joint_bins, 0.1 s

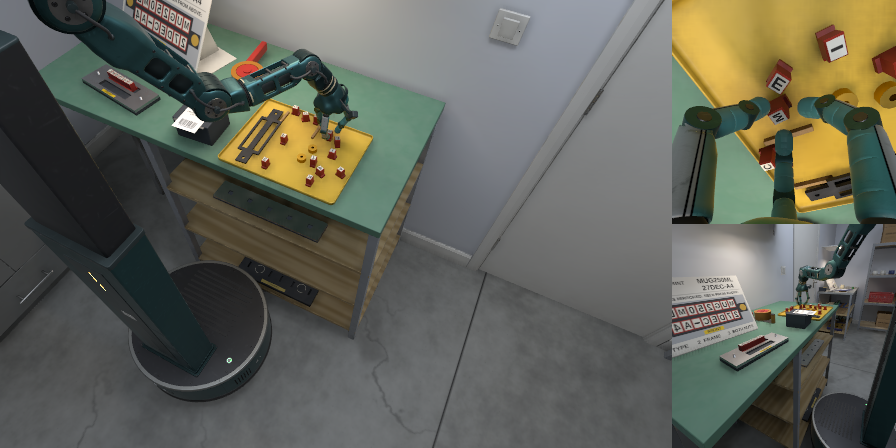R joints 31 27 70 -15 -60 -155, 510 -284 947, 0 1 -100, -62 79 1, 31, tips 0 -24 153, 20 12 152, -21 12 153. Torso joints 836. Base. Camera -354 -683 1836, 52 21 -82, 44 -90 5

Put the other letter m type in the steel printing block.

128 128 125 127 131 129 53 128 128 128 128 128 128 128 128 128 128 128 128 128
